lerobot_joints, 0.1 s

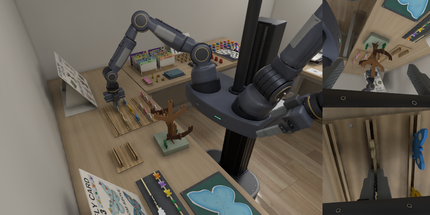R joints 34 49 5 83 -33 42 -91, 479 -435 23, 0 0 -100, -99 10 0, 3. L joints -8 -7 -52 112 18 80 -125, 283 327 314, 18 -66 -73, 97 26 0, 110. Torso joints 579. Base. Camera 816 547 731, -45 -68 -58, -82 57 -4
{"right_j1.pos": 34.0, "right_j2.pos": 49.4, "right_j3.pos": 5.4, "right_j4.pos": 83.4, "right_j5.pos": -32.8, "right_j6.pos": 41.6, "right_j7.pos": -91.2, "right_grip.pos": 3, "left_j1.pos": -7.8, "left_j2.pos": -6.6, "left_j3.pos": -51.8, "left_j4.pos": 112.4, "left_j5.pos": 18.1, "left_j6.pos": 79.9, "left_j7.pos": -124.8, "left_grip.pos": 100, "t1.pos": 578.6, "forward.pos": 0.0, "left.pos": 0.0, "turn_left.pos": 0.0}

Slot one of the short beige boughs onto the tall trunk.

{"right_j1.pos": 33.9, "right_j2.pos": 48.8, "right_j3.pos": 5.7, "right_j4.pos": 83.4, "right_j5.pos": -32.6, "right_j6.pos": 42.2, "right_j7.pos": -91.4, "right_grip.pos": 0, "left_j1.pos": -7.8, "left_j2.pos": -6.6, "left_j3.pos": -51.8, "left_j4.pos": 112.4, "left_j5.pos": 18.1, "left_j6.pos": 79.9, "left_j7.pos": -124.8, "left_grip.pos": 100, "t1.pos": 578.6, "forward.pos": 0.0, "left.pos": 0.1, "turn_left.pos": 0.0}
